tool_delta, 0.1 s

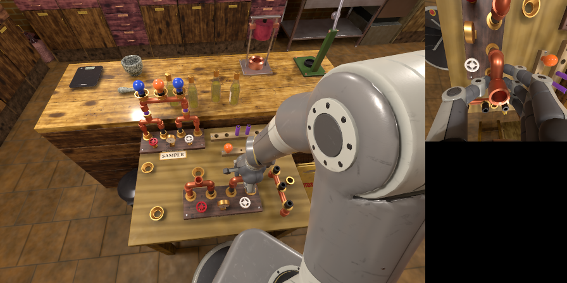R 135 739 329, -1 99 13, -14 -14 98, 19, tips 0 -22 175, 30 21 177, 0 21 178, -30 21 178. Base. Head 32 55. Camera 922, 0 82 57, 100 0 0

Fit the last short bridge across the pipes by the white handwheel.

R500499510501500501485t500529486i500484494m500482493r500484495 B500500500 E499500
